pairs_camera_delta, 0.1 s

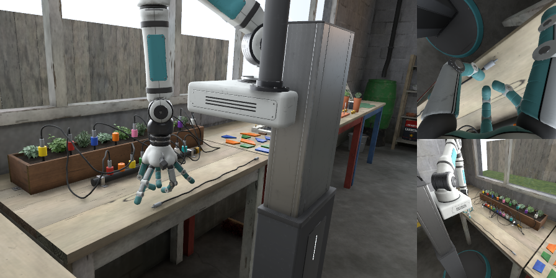R -152 159 956, -5 97 25, -77 -20 61, 21, tips 0 -19 133, 113 -37 129, 11 15 133, -11 15 133, -109 -35 133. Base. Camera 455, 5 -97 -25

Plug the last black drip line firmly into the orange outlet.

position x=+0 y=+2 z=+0 grip=+1 thumb thumb_x=+0 thumb_y=-1 thumb_z=+0 index index_x=+0 index_y=+0 index_z=+0 middle middle_x=+0 middle_y=+0 middle_z=+0 ring ring_x=+0 ring_y=+0 ring_z=+0 little little_x=-4 little_y=-1 little_z=-4 | base forward=+0 left=+0 turn_left=+0.0
